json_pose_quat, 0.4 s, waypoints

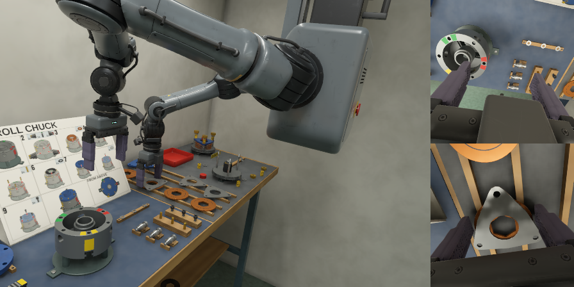R 562 -35 878, 0 0 -100, 1 -100 0, 94. L 447 294 1074, 0 0 -100, 0 -100 0, 94. Base. Camera -132 829 1376, 43 -86 -28, -87 -48 14
{"right": {"position": [0.562, -0.035, 0.878], "rotation": [0.002, -1.000, -0.005, -0.001], "gripper": 0.094}, "left": {"position": [0.447, 0.294, 1.074], "rotation": [0.000, -1.000, 0.000, 0.000], "gripper": 0.094}, "base": [0.000, 0.000, 0.000]}

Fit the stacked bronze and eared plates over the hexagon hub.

{"right": {"position": [0.562, -0.035, 0.874], "gripper": 0.083}, "left": {"position": [0.447, 0.293, 1.074]}}
